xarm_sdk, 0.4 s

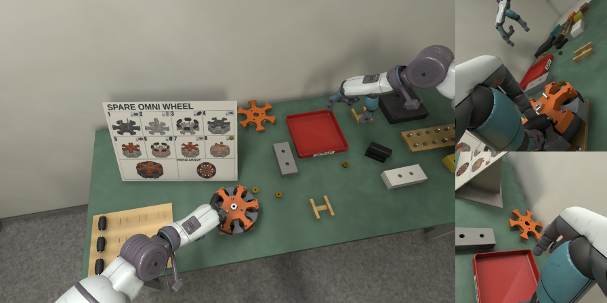R 780 -383 992, 1 0 -100, 77 64 1, 56, tips 22 6 153, 21 110 154, 9 54 92. L 647 117 885, 29 -35 -89, -23 88 -42, 8, tips 21 -37 153, 24 -75 155, 9 -56 78. Base. Camera 397 148 1687, 48 -16 -86, -36 -93 -3
right.set_servo_cartesian([779.8, -382.6, 992.0, 179.4, 0.2, 129.7])
right.set_gripper_position(400)
right.move_thumb(21.7, 5.8, 153.2)
right.move_index(21.2, 110.1, 154.5)
right.move_middle(8.6, 54.3, 92.4)
left.set_servo_cartesian([646.5, 117.4, 885.2, -154.6, 10.0, -160.7])
left.set_gripper_position(57)
left.move_thumb(21.4, -37.4, 152.8)
left.move_index(24.2, -75.2, 154.6)
left.move_middle(8.8, -56.2, 78.3)
base.move(0.0, 0.0, 0.0)

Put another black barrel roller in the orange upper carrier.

right.set_servo_cartesian([779.4, -382.7, 991.9, 179.4, 0.2, 129.7])
right.set_gripper_position(398)
right.move_thumb(21.8, 5.5, 153.2)
right.move_index(21.2, 110.8, 154.4)
right.move_middle(8.7, 54.3, 92.5)
left.set_servo_cartesian([647.3, 117.5, 876.3, -154.7, 9.7, -159.6])
left.set_gripper_position(0)
left.move_thumb(23.2, -48.1, 149.9)
left.move_index(25.5, -65.2, 150.8)
left.move_middle(8.8, -56.2, 78.2)
